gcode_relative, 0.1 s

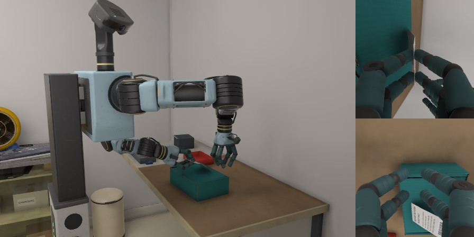R 487 -139 150, 0 0 -100, -100 0 0, 15, tips 19 -16 131, 19 16 131, -19 15 131, -19 -16 131. L 403 -6 137, 92 0 -38, 38 0 92, 0, tips 19 5 130, 19 -7 130, -19 -6 130, -19 6 130. Base. Camera -237 -1065 541, 47 86 -17, 88 -48 -1

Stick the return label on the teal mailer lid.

T1 G91 G1 X0.3 Y1.4 Z-0.3 A0.0 B0.0 C0.0 S8.1
T1 M100 (thumb) 0.0 1.0 0.0
T1 M100 (index) 0.0 -1.0 0.0
T2 G91 G1 X-0.8 Y0.2 Z-4.1 A0.1 B3.4 C0.0 S0.0
